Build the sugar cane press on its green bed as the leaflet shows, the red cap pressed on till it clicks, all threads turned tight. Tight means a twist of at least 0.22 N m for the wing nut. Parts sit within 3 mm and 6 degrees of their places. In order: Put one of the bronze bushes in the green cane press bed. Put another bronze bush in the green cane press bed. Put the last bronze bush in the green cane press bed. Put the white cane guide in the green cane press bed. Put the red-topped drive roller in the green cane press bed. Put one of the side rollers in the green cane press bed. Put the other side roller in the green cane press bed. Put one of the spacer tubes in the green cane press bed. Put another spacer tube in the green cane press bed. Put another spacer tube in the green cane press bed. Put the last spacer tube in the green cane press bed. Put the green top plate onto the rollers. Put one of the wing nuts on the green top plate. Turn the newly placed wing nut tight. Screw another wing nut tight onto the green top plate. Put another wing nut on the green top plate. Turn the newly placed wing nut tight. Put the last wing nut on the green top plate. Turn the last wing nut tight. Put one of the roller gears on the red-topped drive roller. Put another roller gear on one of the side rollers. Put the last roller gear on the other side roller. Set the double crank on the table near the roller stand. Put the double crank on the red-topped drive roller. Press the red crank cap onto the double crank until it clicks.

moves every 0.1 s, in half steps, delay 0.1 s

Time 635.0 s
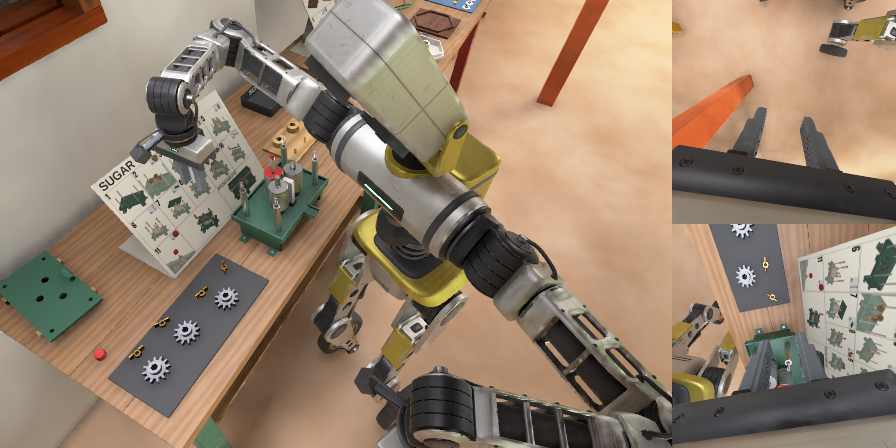C552 R436670404500600500410500544030e448629474 L535670279500600500579500561042e605632274

B510500500
B510500500
B509500500
B508500500
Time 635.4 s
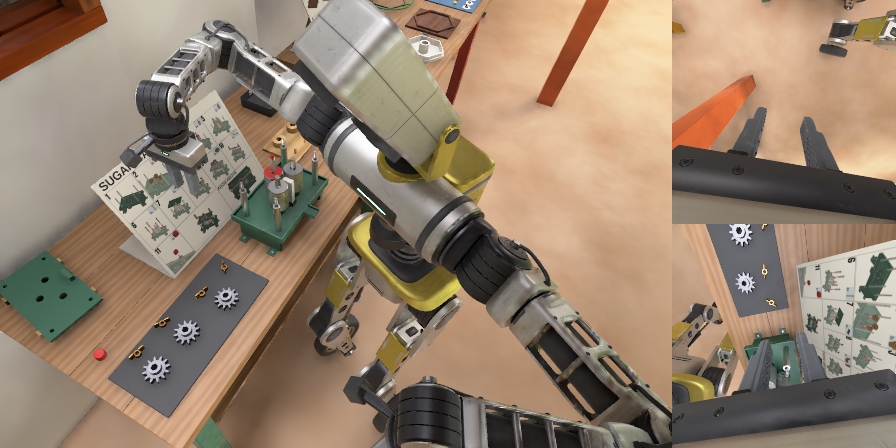C552 R432670402500600500410500544030e445629471 L532670276500600500579500561042e602632271

B507500500
B507500500
B506500500
B505500500
